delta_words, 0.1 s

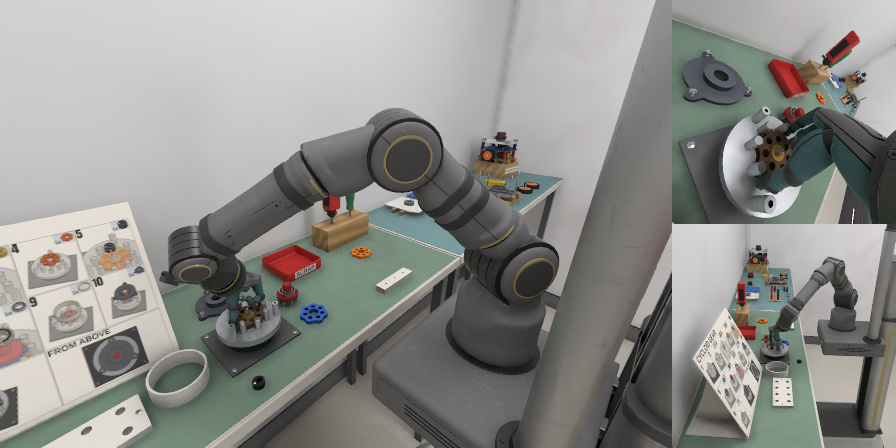R -174 397 494, 0 100 0, 38 0 93, 44, tips 13 1 104, 13 77 105, 6 37 62. Base. Camera 453, -1 39 92, 100 1 0

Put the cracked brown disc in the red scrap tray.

R up 1 close 9t500506500i500493500m500500500 B500500500
